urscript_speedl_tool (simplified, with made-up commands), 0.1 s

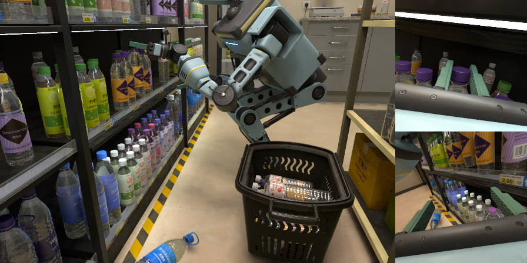R -61 303 1418, -71 4 -70, -70 -1 71, 110. L -286 71 1273, -95 -24 -20, -22 3 98, 31. Base. Camera 843, -1 35 94, 100 2 0

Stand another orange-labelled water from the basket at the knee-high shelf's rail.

right: speedl(in_tool([0.000, 0.000, 0.000, 0.00, 0.00, 0.00]), a=5)
right: rq_move(0)
left: speedl(in_tool([-0.073, 0.000, -0.018, -0.03, 0.00, -0.02]), a=5)
left: rq_move(252)
set_base([0.000, 0.000, 0.00])
